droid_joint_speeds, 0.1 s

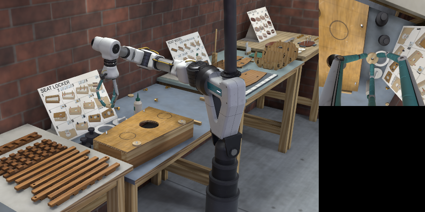R joints 83 76 -54 108 -90 113 -76, 440 -392 206, 3 -5 -100, 26 -96 6, 34, tips 0 -23 199, 21 12 200, -20 12 200. Torso joints 282. Base. Camera 995 1454 971, -38 -85 -37, -92 40 1

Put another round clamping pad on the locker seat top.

[0.33, -0.33, -0.72, 0.02, -0.02, -0.38, 0.40, 0.89, 0.000, 0.000, 0.000, 0.000, 0.000, 0.000, 0.000, 0.000, 0.000, 0.000, 0.000, 0.000, 0.00]
